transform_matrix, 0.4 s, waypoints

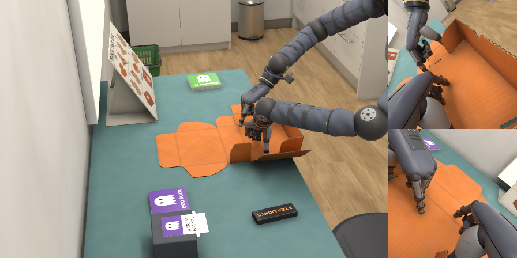R 560 -117 29, 3 15 -99, 95 30 8, 62, tips 14 -6 124, 15 98 126, 6 44 74, -10 40 66, -21 39 60. L 560 27 12, 1 1 -100, -4 100 1, 73, tips 16 13 122, 16 -107 123, 6 -44 74, -10 -41 66, -22 -39 60. Base. Camera 875 1506 952, -5 -87 -50, -100 8 -4
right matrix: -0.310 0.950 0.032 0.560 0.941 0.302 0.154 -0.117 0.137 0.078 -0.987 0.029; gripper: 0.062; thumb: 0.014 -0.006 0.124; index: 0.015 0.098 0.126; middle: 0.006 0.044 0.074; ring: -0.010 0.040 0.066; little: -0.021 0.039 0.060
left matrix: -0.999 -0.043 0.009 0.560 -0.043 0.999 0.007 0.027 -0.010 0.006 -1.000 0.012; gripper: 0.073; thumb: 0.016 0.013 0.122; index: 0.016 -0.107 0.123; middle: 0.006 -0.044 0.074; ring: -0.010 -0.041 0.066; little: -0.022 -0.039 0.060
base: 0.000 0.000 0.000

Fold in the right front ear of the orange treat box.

right matrix: -0.300 0.953 -0.041 0.531 0.944 0.303 0.134 -0.083 0.140 0.002 -0.990 0.026; gripper: 0.061; thumb: 0.015 -0.004 0.125; index: 0.015 0.098 0.125
left matrix: -0.998 -0.056 -0.001 0.559 -0.056 0.998 0.011 0.027 0.000 0.011 -1.000 0.000; gripper: 0.058; thumb: 0.013 0.008 0.123; index: 0.016 -0.104 0.124; middle: 0.006 -0.043 0.075; ring: -0.010 -0.040 0.066; little: -0.021 -0.040 0.060
